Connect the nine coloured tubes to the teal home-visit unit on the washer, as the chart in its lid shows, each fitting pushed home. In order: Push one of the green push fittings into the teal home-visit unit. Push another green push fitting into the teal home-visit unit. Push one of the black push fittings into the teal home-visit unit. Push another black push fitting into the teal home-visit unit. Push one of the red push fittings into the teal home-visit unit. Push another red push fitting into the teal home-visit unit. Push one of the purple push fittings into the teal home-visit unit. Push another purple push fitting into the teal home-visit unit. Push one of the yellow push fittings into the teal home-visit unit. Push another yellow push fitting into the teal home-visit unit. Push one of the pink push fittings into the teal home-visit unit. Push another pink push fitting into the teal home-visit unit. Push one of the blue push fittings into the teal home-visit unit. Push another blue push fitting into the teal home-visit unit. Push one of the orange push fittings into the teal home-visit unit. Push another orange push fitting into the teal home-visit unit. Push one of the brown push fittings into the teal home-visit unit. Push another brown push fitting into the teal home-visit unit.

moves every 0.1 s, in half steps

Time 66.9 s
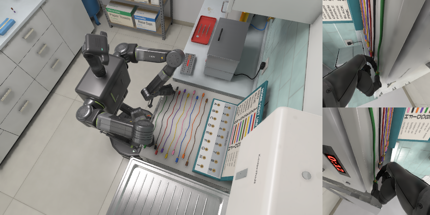C564 R453799324471557423594500465001t518534607i518557608m506544563r491541556l478541551e462713320 L492799433522558579403500526001t518465606i520442608m506456563r491459556l478459551e503716432

R498498500500500498500 Lt500489493i498511493r499498500l500499499
R498498500m500501499r499502500l500501500 Lt501490494i501510494m500499500
Lt501489494
hold
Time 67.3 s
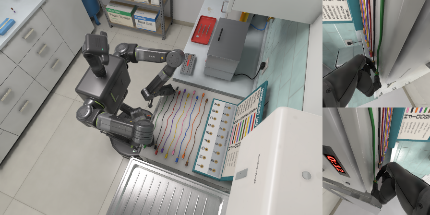C564 R453799324471558423594500465002t518534607i518557608m506545562r490543556l478542551e462713320 L492799433522557579403500526002t518465606i518442608m506455563r490457556l478458550e503716432

R498500500t499509495i502490494 L498500500t501492496i502508496
R498506500t499507496i502492495 L498504500t500494497i501506497
R498510500t499505497i502494496 L498510502t500496498i501504498
R498512500t499504497i501495496 L498512502t500497498i500503498
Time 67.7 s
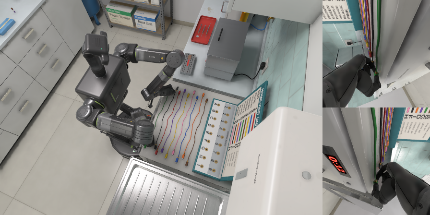C564 R453800324471558423594500465002t516534606i520557608m506545562r490543556l478542551e463714321 L492800433522557579403501526002t516465606i518442608m506455563r490457556l478458550e503717432

R498514500m500500501 L498512500l500500501
R498512500t501503498i500494497 L498512500t502497499
R500512500500500502500 L500512500
hold
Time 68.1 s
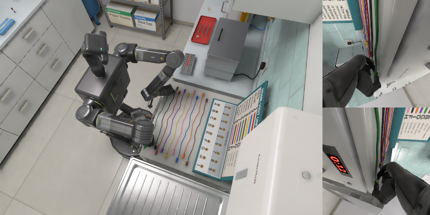C564 R452801324472557423594499465002t515534606i518558607m506545563r490543556l478542551e463715321 L492801433522557579403501526002t517465605i518441607m506455563r490457556l478458551e503718431

Rt503504498i501494498
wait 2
Rt503506497i501492497m500500501r500500501l501499501 Lt501495498i501507498m500500501
Rt504514493i503486493m500500502r500499502 Lt503487494i503514493m500500502r500501501l501501501
Rt505522486i505479486 Lt504479488i505521487
R500510500t505524484i505477484m501500500r500500499 Lt504477485i505523484
R500504500m500500499 L500506498t504476485m500500499r500499499
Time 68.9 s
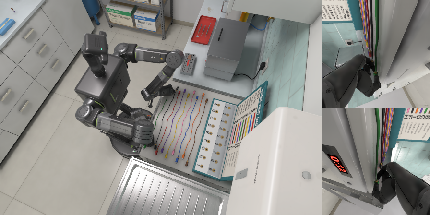C564 R453801324472557423594499465002t515534606i518558607m507545565r490542557l479541552e463715321 L492801433522557579403502526002t517465605i518442607m506455564r490458557l478459552e503718432

R500498500r500501499l500501499 L500498498l500499499
R504486498506502498500t505524483i505477483m500500499r500501499 L504486498496500502500
R510472496510502494500 L510474496488498503500t504476483m500500499
R518458491517504487500t505523484i505478484 L516458491478496501500t504478484i505522484r500500499
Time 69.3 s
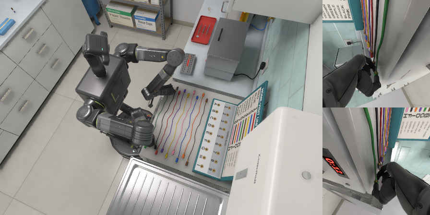C564 R454798324472561426593499464002t516534607i519557608m507545563r490543556l478542551e461711319 L493798432521561577403501526001t517465606i519442608m506455563r490457556l478458551e504714434

R521452489525506483500t504519487i504481487m500501498r500501499l500500499 L521450487470494502500t503482488i504518488m500499498r500499498l500500499
R527448485531508480500t503515491i503485491r500501498 L527446483464492502500t502486491i502514491m500499498e494428578
R533448482531508480500t502512493i502488493 L531448480462492502500t501489493i502511493e488432583
R537450478531506478500 L535450476462494500500t501489494m500500501
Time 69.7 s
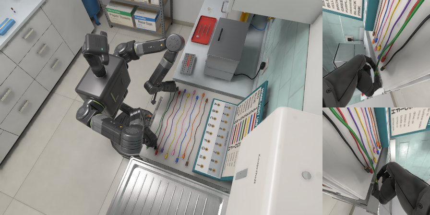C564 R460789322477577440591495459002t516534607i518557608m507546561r490544555l478542550e450697305 L498789428517577561402505520002t517465606i520442608m506454561r490456555l478458550e503700449

R539454478531506478500m500500501r500500501e414460416 L537454474462494500500
R543456478533506478500e405490409 L541456470460494500500
R543458478533508478500e401518403 L540458468462492502500
R545462476531508478500e406534415 L542460466462494502500r500501501l501500501e488508581
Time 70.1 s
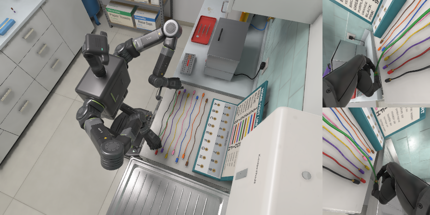C564 R469781318488591460588492453002t516534607i519557608m507546562r490544556l478542550e432694287 L506781422514591540401509514002t517465606i518442608m506454562r490456555l478458550e499694466

R547464474531508478500 L542462462462494502500e490522577
R549468476531506478500 L542468464462494502500t502487493i503512493
R549468480531506476500l500500501 L544470462460492500500t502488493
R549470481531508476500t503513492i503487491 L544472460460492500500t502488493
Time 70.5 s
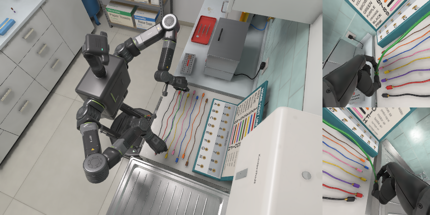C564 R479775314500598481584490447002t516534607i519557608m507546562r490544556l478542550e416698276 L515774413511598515401510506001t517465606i526444608m506454562r490457556l478458551e497697479

R551472483533508478500t502512493i502488492 L542474458462494502500t502489494i495510494
R551476485533506478500 L538476456462494502500
R549480487531506478500t501513493i500487492l501500500 L536478456462494500500t504490495i495510493e499516514
R548482492531508478500t503516491i495488492 L536482456460492500500t504488494i499512492e501516510
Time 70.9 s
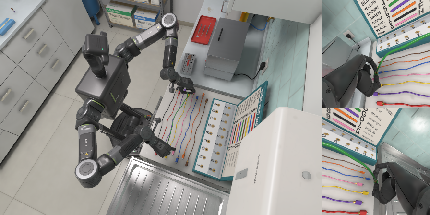C564 R491770312515599503580490441001t515535606i525555607m507546562r490544556l478542551e409703272 L523770403510599489400510499002t517465606i520443608m506454562r490457556l478458551e496701484

R546484494531508478500t505515492 L534484456460492500500t504489494i501511493e502520508
R544486500531508478500t505511494i499489493 L528488455462494502500t503486492i503513492e504522508
R542488504533508478500t504513493i500487492 L526488455462494502500t502486492e506526502
R541490510531506478500t504512493i501488492 L522490455462494502500t501488494i502510494e506526502
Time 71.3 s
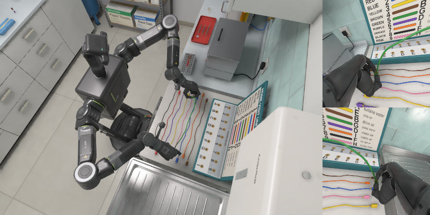C564 R501767312529593524575493434002t516534607i520557608m507546562r490544556l478542551e406707270 L530767392510593463401507491002t519466606i518443608m506454562r490457556l478458551e497705484

R539494514531506478500t503513493i501487492e502520496 L518494457462494500500t501485492i503513492
R531496518527506481500i503488492e504522496 L512496461466494500500t501483490i503515490
R523492519521506483500t502514492i503487492e506518498 L506494470474494499500t501487493i501512493r500499499
R511500511512504491500t502512493i503488493e504516498 L501500484484496501500t501488494i502511494
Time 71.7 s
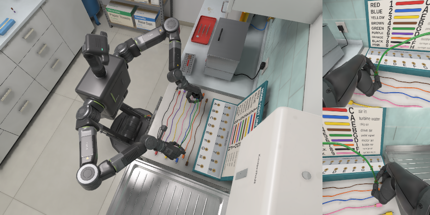C564 R508766316542582539571496430003t517534607i518557608m507546562r490544556l478542551e407711270 L533766383511582444401504486002t519466606i518443608m506454562r490457556l478458551e499710484

Re502502500
hold
R498498502
hold
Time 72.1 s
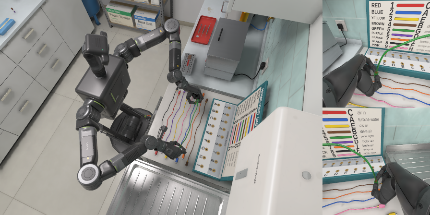C564 R509766316543581540571497430003t517534607i518557608m507546562r490544556l478542551e407711270 L533766383512580441401503485002t519466607i518443608m506454562r490456555l478458551e499710484

hold
B500499500
B500492500
B500480500
